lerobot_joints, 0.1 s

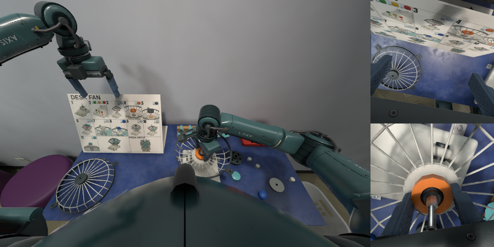R joints 55 28 -72 113 -119 101 141, 364 -72 919, 0 0 -100, 90 44 0, 52. L joints 103 54 -90 90 -82 101 -144, 490 309 1127, -1 1 -100, -1 -100 -1, 110. Torso joints 462. Base. Head 0 48. Camera 108 0 1389, 67 0 -74, 0 -100 0
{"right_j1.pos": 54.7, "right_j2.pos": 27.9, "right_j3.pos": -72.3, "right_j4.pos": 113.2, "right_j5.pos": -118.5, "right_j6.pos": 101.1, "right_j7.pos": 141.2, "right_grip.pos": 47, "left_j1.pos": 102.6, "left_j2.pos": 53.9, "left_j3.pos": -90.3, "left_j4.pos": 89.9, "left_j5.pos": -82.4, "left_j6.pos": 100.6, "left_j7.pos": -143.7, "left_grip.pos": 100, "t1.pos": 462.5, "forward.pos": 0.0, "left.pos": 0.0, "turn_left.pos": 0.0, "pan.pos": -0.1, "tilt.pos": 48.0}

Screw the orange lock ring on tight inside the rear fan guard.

{"right_j1.pos": 54.7, "right_j2.pos": 28.2, "right_j3.pos": -72.0, "right_j4.pos": 113.3, "right_j5.pos": -118.4, "right_j6.pos": 100.7, "right_j7.pos": 140.9, "right_grip.pos": 58, "left_j1.pos": 102.6, "left_j2.pos": 53.9, "left_j3.pos": -90.4, "left_j4.pos": 89.9, "left_j5.pos": -82.4, "left_j6.pos": 100.6, "left_j7.pos": -143.7, "left_grip.pos": 100, "t1.pos": 462.6, "forward.pos": 0.1, "left.pos": 0.1, "turn_left.pos": 0.0, "pan.pos": -0.2, "tilt.pos": 48.0}
